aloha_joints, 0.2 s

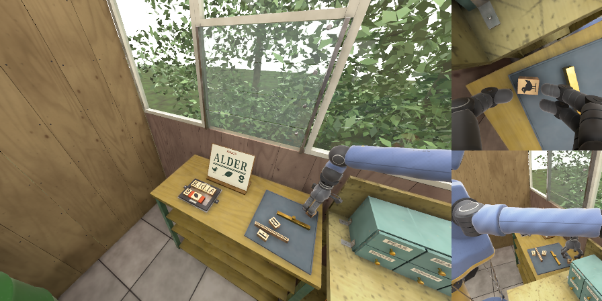R joints 97 56 -120 106 -66 -3 8, 688 -417 906, -1 -1 -100, -65 76 0, 46, tips 0 -35 159, 15 33 160, -15 34 160. Torso joints 819. Camera 144 2 1651, 81 10 -58, 12 -99 -1
[1.688, 0.980, -2.089, 1.850, -1.158, -0.056, 0.142, 0.30, 0.000, -0.035, 0.159, 0.015, 0.033, 0.160, -0.015, 0.034, 0.160, 0.819]

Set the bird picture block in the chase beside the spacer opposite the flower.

[1.671, 0.976, -2.090, 1.845, -1.145, -0.066, 0.140, 0.31, 0.000, -0.036, 0.159, 0.015, 0.034, 0.160, -0.015, 0.034, 0.160, 0.819]
